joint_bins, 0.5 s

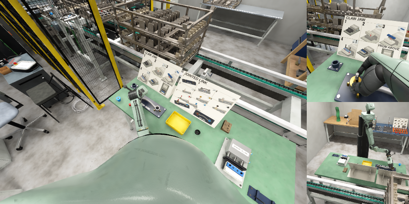R joints -24 16 95 -20 -70 68, 688 231 931, 27 39 -88, 83 -56 1, 9, tips 19 36 149, 21 76 150, 7 53 89, -13 48 80. Torso joints 704. Base. Camera 101 10 1674, 57 8 -82, 14 -99 0

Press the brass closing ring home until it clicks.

128 127 119 127 137 131 21 128 128 128 128 128 128 128 128 128 128 128 128 128 128 128 128
